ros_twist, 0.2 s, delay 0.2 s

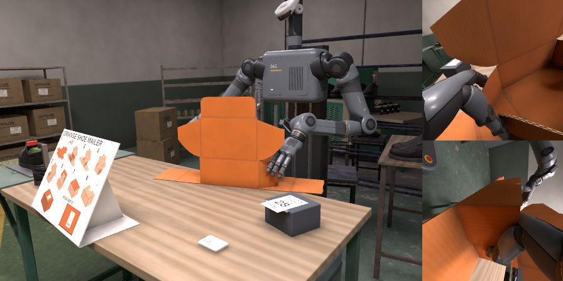R 545 -144 832, 66 24 -72, -35 94 -1, 0, tips 14 28 122, 23 42 122, 6 43 122, -13 47 121. L 451 126 850, 12 -36 -93, -98 -22 -4, 96, tips 17 13 122, 29 -106 123, 6 -107 125, -18 -107 121. Base. Camera 1585 754 1239, -75 -63 -21, -64 77 -4

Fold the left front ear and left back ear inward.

right_twist: {linear: {x: 0.000, y: -0.004, z: 0.003}, angular: {x: 0.00, y: 0.00, z: 0.00}}
right_gripper: {position: 0.000}
right_thumb: {thumb_x: 0.000, thumb_y: 0.000, thumb_z: 0.000}
right_index: {index_x: 0.000, index_y: 0.000, index_z: 0.000}
right_middle: {middle_x: 0.000, middle_y: 0.000, middle_z: 0.000}
right_ring: {ring_x: 0.000, ring_y: 0.000, ring_z: 0.000}
left_twist: {linear: {x: 0.034, y: -0.213, z: 0.008}, angular: {x: 0.38, y: 0.10, z: 0.04}}
left_gripper: {position: 0.096}
left_thumb: {thumb_x: 0.000, thumb_y: 0.000, thumb_z: 0.000}
left_index: {index_x: 0.000, index_y: 0.000, index_z: 0.000}
left_middle: {middle_x: 0.000, middle_y: 0.000, middle_z: 0.000}
left_ring: {ring_x: 0.000, ring_y: 0.000, ring_z: 0.000}
cmd_vel: {linear: {x: 0.000, y: 0.000}, angular: {z: 0.00}}
